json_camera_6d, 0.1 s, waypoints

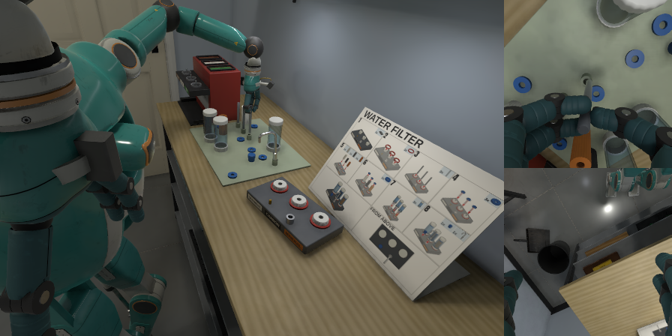R -142 87 255, -5 83 56, 4 -56 83, 126, tips 0 -75 146, 12 74 147, -12 74 147. L -5 -216 1113, -4 83 56, -33 52 -79, 0, tips 0 10 129, 12 -5 130, -12 -7 131. Base. Camera 571, 5 -83 -56
{"right": {"position": [-0.142, 0.087, 0.255], "rotation": [-0.998, -0.059, 0.007, 0.039, -0.557, 0.829], "gripper": 0.126, "thumb": [0.000, -0.075, 0.146], "index": [0.012, 0.074, 0.147], "middle": [-0.012, 0.074, 0.147]}, "left": {"position": [-0.005, -0.216, 1.113], "rotation": [0.943, 0.216, -0.252, -0.329, 0.517, -0.790], "gripper": 0.000, "thumb": [0.000, 0.010, 0.129], "index": [0.012, -0.005, 0.130], "middle": [-0.012, -0.007, 0.131]}, "base": [0.000, 0.000, 0.000]}

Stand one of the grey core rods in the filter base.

{"right": {"position": [-0.142, 0.087, 0.255], "rotation": [-0.998, -0.058, 0.008, 0.039, -0.560, 0.828], "gripper": 0.126, "thumb": [0.000, -0.075, 0.146], "index": [0.012, 0.074, 0.147], "middle": [-0.012, 0.074, 0.147]}, "left": {"position": [-0.003, -0.231, 1.100], "rotation": [0.939, 0.225, -0.260, -0.341, 0.514, -0.787], "gripper": 0.000, "thumb": [0.000, 0.008, 0.129], "index": [0.012, -0.005, 0.130], "middle": [-0.012, -0.005, 0.130]}, "base": [0.000, 0.000, 0.000]}
